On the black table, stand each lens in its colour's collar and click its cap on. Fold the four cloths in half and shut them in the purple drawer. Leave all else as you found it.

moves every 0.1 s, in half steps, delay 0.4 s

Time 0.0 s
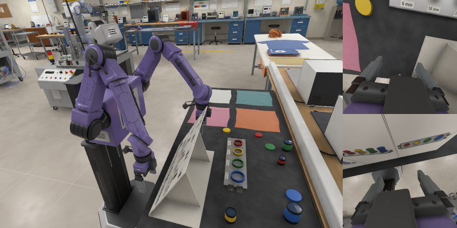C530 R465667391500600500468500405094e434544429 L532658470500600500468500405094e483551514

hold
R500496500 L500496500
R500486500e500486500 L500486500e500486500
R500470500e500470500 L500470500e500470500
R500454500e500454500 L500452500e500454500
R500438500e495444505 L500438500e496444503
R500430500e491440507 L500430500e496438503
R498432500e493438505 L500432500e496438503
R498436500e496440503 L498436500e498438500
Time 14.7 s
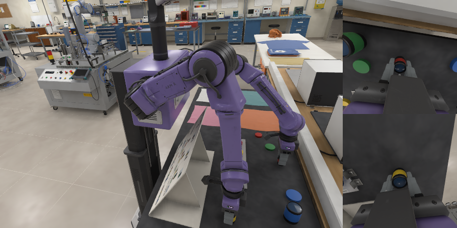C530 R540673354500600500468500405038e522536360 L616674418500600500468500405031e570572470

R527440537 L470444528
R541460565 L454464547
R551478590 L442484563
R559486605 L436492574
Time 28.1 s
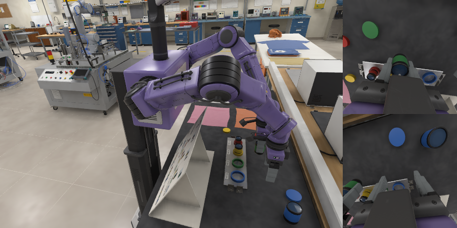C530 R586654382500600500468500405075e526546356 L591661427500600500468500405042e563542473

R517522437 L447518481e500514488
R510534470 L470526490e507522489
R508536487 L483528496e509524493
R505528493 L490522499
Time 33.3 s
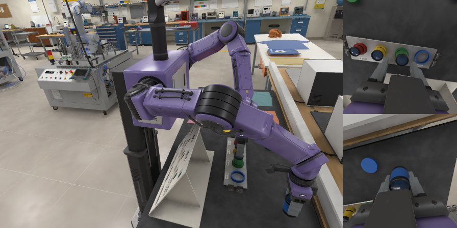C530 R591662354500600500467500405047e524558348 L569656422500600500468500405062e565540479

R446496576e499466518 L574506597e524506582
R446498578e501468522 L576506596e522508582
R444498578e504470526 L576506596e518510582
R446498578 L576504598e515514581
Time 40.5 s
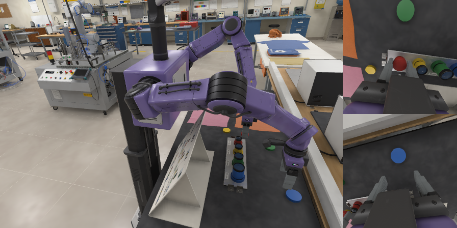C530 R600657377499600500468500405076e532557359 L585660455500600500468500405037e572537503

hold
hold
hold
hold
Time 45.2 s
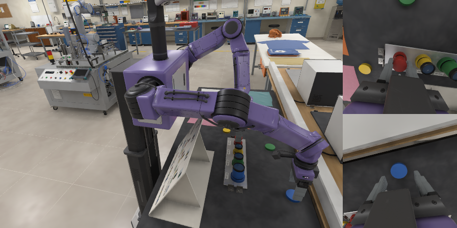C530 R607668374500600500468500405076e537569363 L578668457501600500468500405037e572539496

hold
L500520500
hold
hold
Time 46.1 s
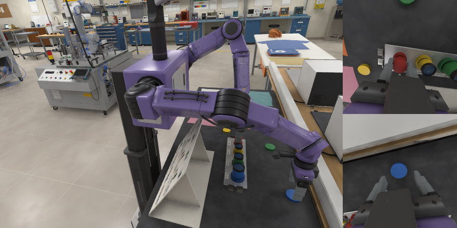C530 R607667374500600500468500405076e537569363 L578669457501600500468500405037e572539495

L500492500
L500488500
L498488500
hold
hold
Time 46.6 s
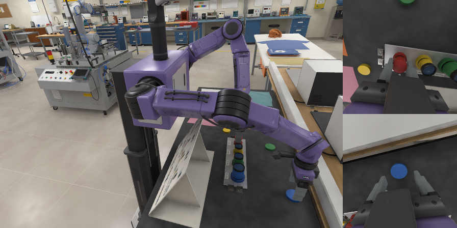C530 R607668374500600500468500405076e537569363 L578669457501600500468500405037e572539495

hold
hold
L500502500
L500504500
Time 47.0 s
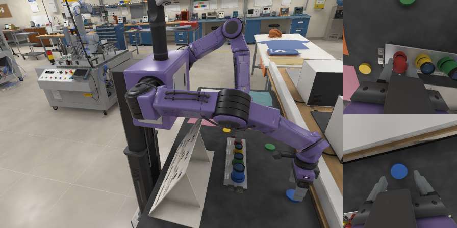C530 R607668374500600500468500405076e537568363 L578667457500600500468500405037e571538496

L500508500
L500510500500500500517
hold
hold
hold
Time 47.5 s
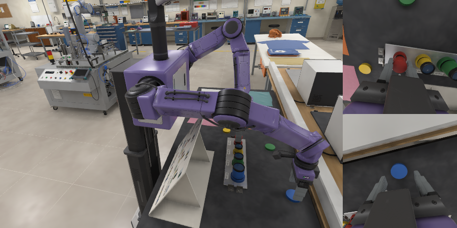C530 R607668374500600500468500405076e537568363 L578667457500600500468500405037e571538496

L498498500
L498482500e498490516
L498462502e494480531
L500446502
L500442502
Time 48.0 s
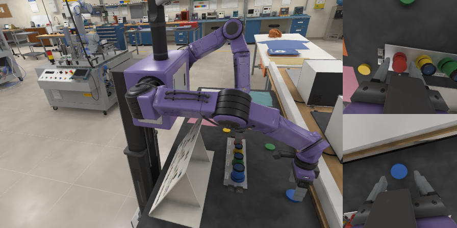C530 R607668374500600500468500405076e537569363 L578669457500600500468500405054e572539495

L498456502
hold
hold
hold
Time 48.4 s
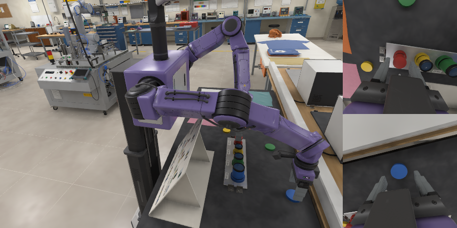C530 R607668374500600500468500405076e537569363 L578663457500600500468500405054e571537498

hold
L493502535
L484502573
L478504604e487474548
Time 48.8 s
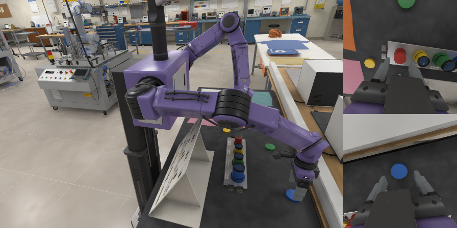C530 R607668374500600500468500405076e537569363 L578659457500600500468500405054e569533502

L474504619
L473506623
L472508619
L477524594e493490509
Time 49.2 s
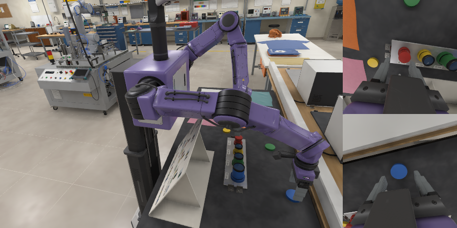C530 R608668373500600500468500405076e537569363 L577659462500600500468500405054e569532503

L481540567e506508473
L486554546e520528455
L491558534e530540466
L493544523
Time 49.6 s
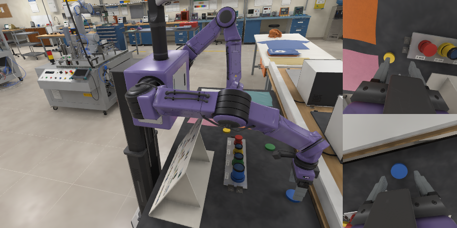C530 R607668374500600500468500405076e537569363 L573660481501600499468500405054e566528511

L496526513
hold
L498504502
hold
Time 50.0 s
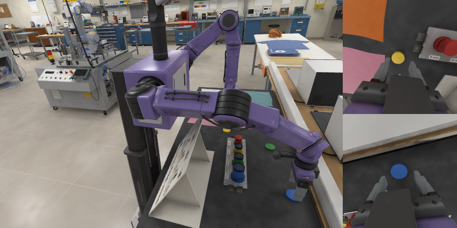C530 R607668373500600500468500405076e537569363 L571668488500600500468500405054e568530507

hold
hold
L500510500
L500518500
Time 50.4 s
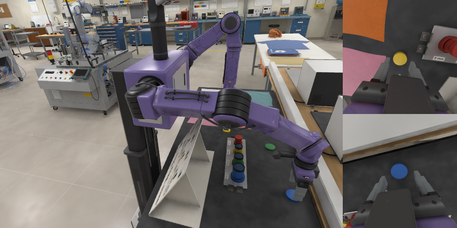C530 R607668374500600500468500405076e537568363 L571670490500600500468500405054e570533507

L500526500
L502530500
L502530500
L500530498
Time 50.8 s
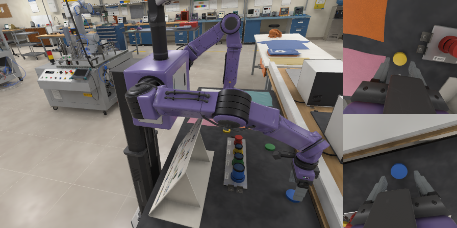C530 R607668374500600500468500405076e537569363 L571671490500600500468500405054e570533507

L500522500
hold
hold
L500500500500500500492
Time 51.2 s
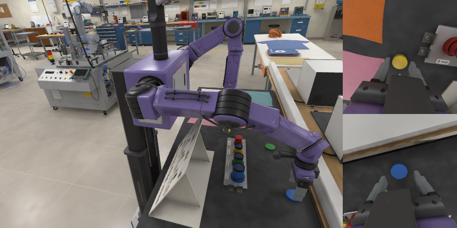C530 R608668374500600500468500405076e537568363 L571675489500600500468500405054e574538510

hold
L500500498500500500492
hold
L500500500500500500492
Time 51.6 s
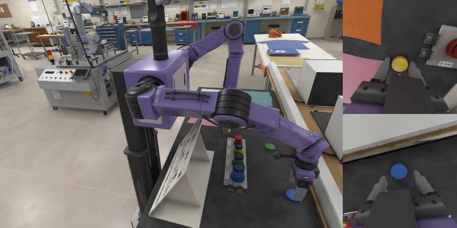C530 R608668374500600500468500405076e537568363 L571677490500600500468500405049e576542512

hold
hold
hold
L499472494
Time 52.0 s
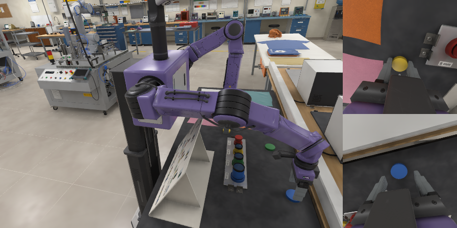C530 R607668374500600500468500405076e537569363 L571677489500600500468500405042e576541511

L501444490
L502418486e437410452
L503410477
L508422454
L510438428
L517452407
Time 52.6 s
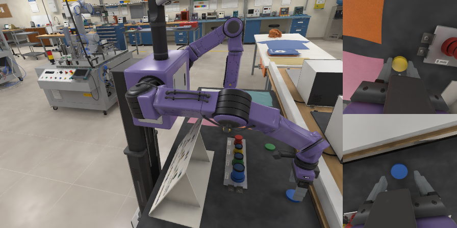C530 R608668374500600500468500405076e537569363 L571673489500600500468500405042e574538510

L520462394
L519472388e514516482
L517484389
L515494391
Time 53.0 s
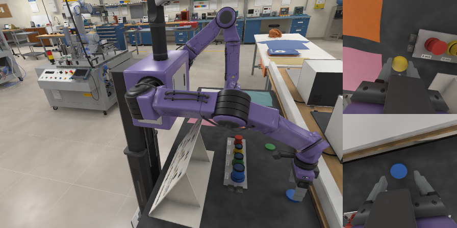C530 R607668374500600500468500405076e537569363 L572661482501600500468500405042e566527509

L515500393
L515502391
L515502391
L515502389e512540444
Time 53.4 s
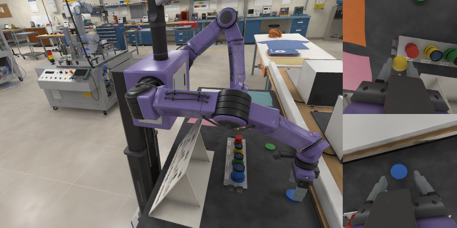C530 R607668373500600500468500405076e537569363 L575657465500600501468501405042e567529507

L514502395
L510502424
L506500455
hold
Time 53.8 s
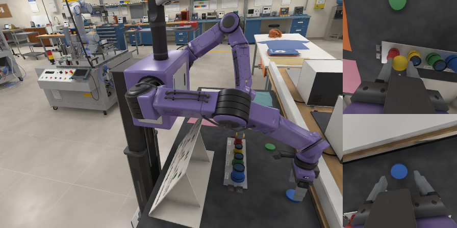C530 R608668374500600500468500405076e537568363 L577657449500600500468500405041e569533498

hold
hold
hold
L490506503
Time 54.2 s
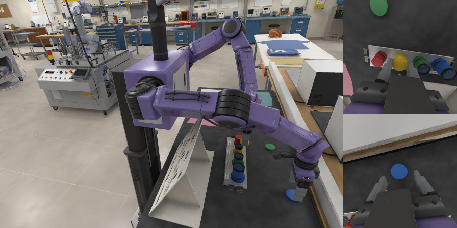C530 R608668373500600500468500405076e537569363 L579658437500600500468500405041e570538491

L479510507
L469514508
L465514509
L473514508
L482514504
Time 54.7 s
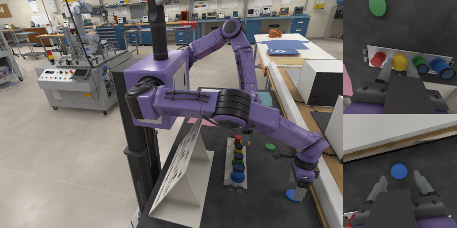C530 R607668374500600500468500405076e537569363 L579658437500600500468500405041e570539490

L490514503
L494514503
L496512503
L498510500
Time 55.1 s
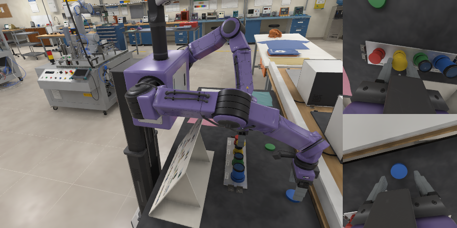C530 R607668374500600500468500405076e537569363 L574660438500600500468500405041e568538488

L498510500
L500508500
L500508500
L500508500
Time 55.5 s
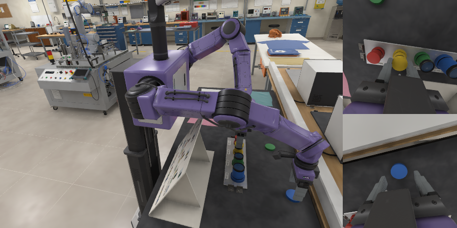C530 R608668374500600500468500405076e537569363 L573662438500600500468500405041e568538487

L500508500
L500510500
L500512500
L500514500
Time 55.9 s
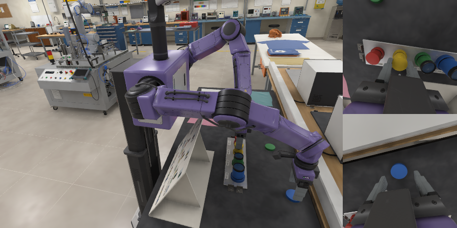C530 R607668374500600500468500405076e537569363 L573663438500600500468500405041e568539486

hold
hold
hold
L500516500500500502490
L500518500
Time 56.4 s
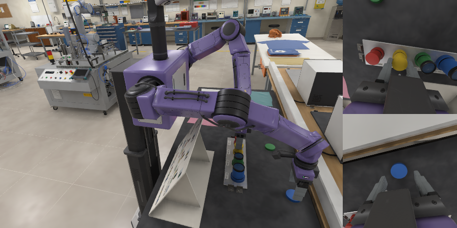C530 R607668374500600500468500405076e537569363 L573664438501600500468500405041e568539485

L500520500
L500520500
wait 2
L500514500
L500508500
